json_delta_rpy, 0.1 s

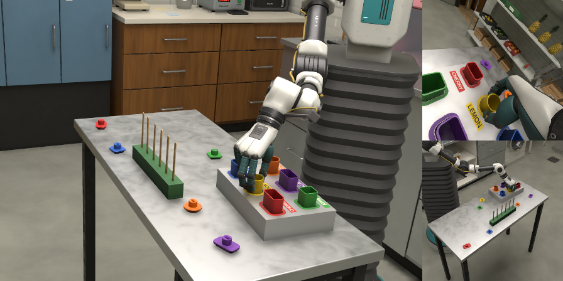R 658 -245 74, 2 0 -100, 91 -42 1, 33, tips 15 21 124, 24 70 126, 7 69 125, -10 43 56, -22 42 51. Base. Camera 1864 -106 641, -91 -19 -36, -23 97 7

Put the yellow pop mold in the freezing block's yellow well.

{"arm": {"position": {"x": 0.3, "y": 0.0, "z": -0.4}, "grip": 0.43, "thumb": {"thumb_x": 0.0, "thumb_y": -2.2, "thumb_z": 0.1}, "index": {"index_x": 0.1, "index_y": 3.2, "index_z": -0.2}, "middle": {"middle_x": 0.0, "middle_y": 3.1, "middle_z": -0.2}, "ring": {"ring_x": 0.1, "ring_y": -0.6, "ring_z": 1.0}}}
